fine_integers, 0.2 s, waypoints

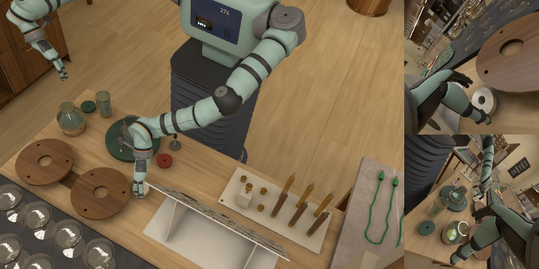R 431 -427 235, 1 0 -100, 21 98 1, 81, tips 13 -10 103, 18 89 104, 3 90 105. L 559 22 47, 0 0 -100, -84 -54 0, 74, tips 13 4 105, 18 -82 106, 3 -82 106. Base. Camera 1005 438 1115, -56 -26 -79, -51 85 8
43051,-42690,23529,3347,31171,75,8060,1269,-1037,10330,1781,8899,10428,341,8963,10528,55949,2235,4742,27552,-15057,-54,7361,1264,393,10472,1783,-8220,10556,285,-8236,10572,0,0,0

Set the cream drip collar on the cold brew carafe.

43037,-42681,23523,3347,31172,76,8060,1258,-1031,10331,1785,8896,10429,337,8960,10529,55980,2181,4770,27563,-15060,-14,7422,1270,394,10471,1779,-8239,10552,288,-8255,10571,2,-3,0
